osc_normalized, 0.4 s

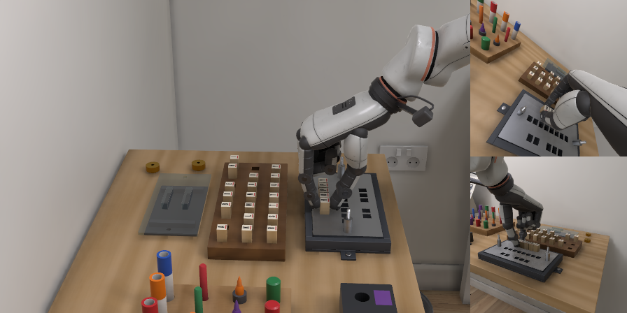R 355 -361 51, 5 -4 -100, 92 -38 6, 1, tips 21 50 176, 22 82 179, 9 64 90, -14 60 80, -31 59 72. Base. Camera 781 586 642, -25 -86 -44, -96 28 -2

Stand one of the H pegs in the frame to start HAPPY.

[-0.003, 0.003, 0.001, 0.000, 0.000, 0.000, 0.93, -0.007, -0.076, 0.019, -0.010, 0.077, 0.021, 0.000, 0.000, 0.000, 0.000, 0.000, 0.000, 0.000, 0.000, 0.000, 0.000, 0.000, 0.000]
